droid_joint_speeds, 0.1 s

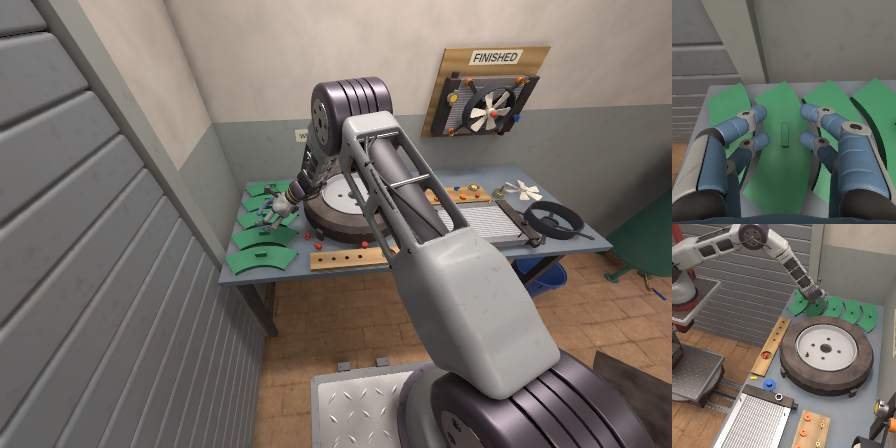R joints -17 64 81 76 49 -43, 847 383 94, 0 77 -64, 100 -1 -1, 36, tips 18 -26 147, 18 26 147, -18 26 147, -18 -26 147. Torso joints 509. Base. Camera 236 181 681, 69 -8 -72, -11 -99 0

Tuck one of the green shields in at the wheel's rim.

[-0.02, 0.10, -0.08, 0.03, -0.02, -0.02, 0.71, 0.000, 0.010, 0.000, 0.000, 0.000, 0.000, 0.000, 0.000, 0.000, 0.000, 0.000, 0.000, 0.000, 0.000, 0.000, 0.00]
